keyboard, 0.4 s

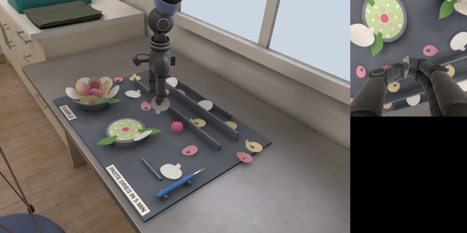R -42 537 830, -4 100 -2, -22 1 98, 0, tips 0 -10 177, 15 9 178, -15 8 178. Base. Camera 634, 2 60 80, 100 -3 0

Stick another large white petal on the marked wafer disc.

> a10 f6 s22 k18 e26 j8
